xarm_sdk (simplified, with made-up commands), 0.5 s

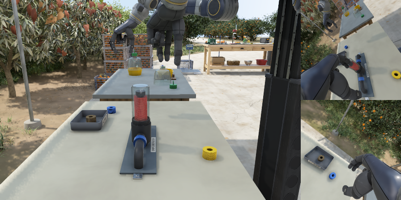R 488 -348 296, -1 0 -100, 94 -35 -1, 50, tips 15 14 124, 24 79 125, 6 80 125, -10 40 66, -21 40 59. L 473 143 307, 0 0 -100, 3 100 0, 76, tips 15 -1 125, 23 -92 126, 6 -92 126, -10 -40 66, -21 -39 60. Base. Camera 717 706 369, -31 -91 -27, -95 32 -1
right.set_servo_cartesian([488.1, -347.7, 296.2, -179.7, 0.1, 69.7])
right.set_gripper_position(443)
right.move_thumb(14.6, 14.3, 123.9)
right.move_index(23.7, 79.1, 125.2)
right.move_middle(6.4, 79.5, 125.4)
right.move_ring(-9.8, 40.0, 65.9)
right.move_little(-21.2, 39.6, 59.1)
left.set_servo_cartesian([473.4, 143.1, 306.8, 179.9, 0.0, 178.1])
left.set_gripper_position(670)
left.move_thumb(15.0, -1.2, 124.6)
left.move_index(23.4, -91.7, 125.9)
left.move_middle(5.8, -92.1, 125.8)
left.move_ring(-9.7, -40.2, 65.8)
left.move_little(-21.0, -39.0, 59.6)
base.move(0.0, 0.0, 0.0)

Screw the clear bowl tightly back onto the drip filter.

right.set_servo_cartesian([488.4, -347.8, 296.8, -179.7, 0.1, 69.7])
right.set_gripper_position(439)
right.move_thumb(14.6, 14.3, 124.0)
right.move_middle(6.4, 79.6, 125.4)
right.move_ring(-9.8, 39.9, 65.8)
right.move_little(-20.9, 39.6, 59.3)
left.set_servo_cartesian([445.9, 232.8, 323.9, 179.8, 0.1, 188.1])
left.set_gripper_position(671)
left.move_thumb(14.8, -1.3, 124.6)
left.move_index(23.4, -91.4, 125.9)
left.move_middle(5.8, -91.9, 125.8)
left.move_ring(-9.8, -40.3, 66.0)
left.move_little(-20.8, -38.7, 59.7)
base.move(0.0, -0.1, 0.0)
